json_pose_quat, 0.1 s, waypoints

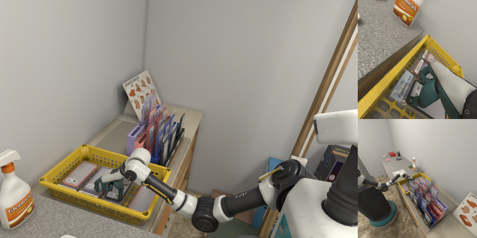R 614 -291 900, 1 0 -100, 100 1 1, 50, tips 15 9 125, 21 42 63, 4 106 125, -10 38 59, -21 38 54. Base. Camera 316 398 1650, 9 -89 -45, -98 -16 13
{"arm": {"position": [0.614, -0.291, 0.900], "rotation": [0.004, 0.704, 0.710, 0.002], "gripper": 0.050, "thumb": [0.015, 0.009, 0.125], "index": [0.021, 0.042, 0.063], "middle": [0.004, 0.106, 0.125], "ring": [-0.010, 0.038, 0.059], "little": [-0.021, 0.038, 0.054]}, "base": [0.000, 0.000, 0.000]}

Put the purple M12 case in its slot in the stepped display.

{"arm": {"position": [0.640, -0.288, 0.898], "rotation": [0.007, 0.707, 0.708, 0.003], "gripper": 0.051, "index": [0.020, 0.041, 0.065], "little": [-0.021, 0.037, 0.054]}}
